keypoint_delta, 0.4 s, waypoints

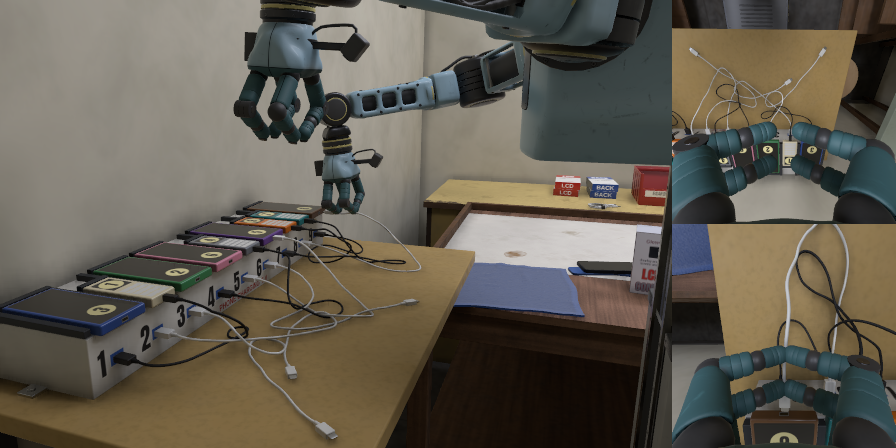R 20 273 1148, 13 99 -4, -36 1 -93, 0, tips 19 -4 110, 19 7 110, -19 6 108, -19 -5 108. L -60 72 651, -7 100 3, -36 0 -93, 12, tips 19 15 109, 19 -14 109, -19 -14 109, -19 14 109. Base. Camera 1199, 0 24 97, 100 1 0

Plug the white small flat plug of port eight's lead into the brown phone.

R498502501498501501498501501t500512489i500482483m500485486r500515486 L501500501497500495501500503t500500500i500500500m500500500r500500500 B500500500
